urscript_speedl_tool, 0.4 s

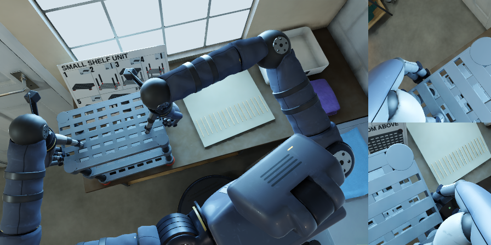R -89 732 253, -38 85 -38, 58 53 61, 58, tips 15 10 125, 23 84 125, 6 83 126, -10 40 66, -21 39 59. L -337 730 179, 47 87 14, 84 -49 24, 51, tips 15 -20 124, 24 -88 125, 6 -85 125, -10 -43 56, -22 -42 51. Base. Camera 1976, 0 94 34, 100 0 0

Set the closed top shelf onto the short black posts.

speedl(in_tool([0.002, 0.021, 0.030, 0.01, -0.02, 0.02]), a=5) # right
rq_move(108) # right
set_thumb([0.000, 0.000, 0.000]) # right
set_index([0.000, 0.000, 0.000]) # right
set_middle([0.000, 0.000, 0.000]) # right
set_ring([0.000, 0.000, 0.000]) # right
set_little([0.000, 0.000, 0.000]) # right
speedl(in_tool([0.003, -0.020, 0.033, 0.00, -0.01, -0.01]), a=5) # left
rq_move(160) # left
set_thumb([0.001, -0.005, -0.001]) # left
set_index([0.000, 0.000, 0.000]) # left
set_middle([0.000, 0.004, 0.000]) # left
set_ring([0.000, 0.000, 0.000]) # left
set_little([0.000, 0.000, 0.000]) # left
set_base([0.000, 0.000, 0.000])
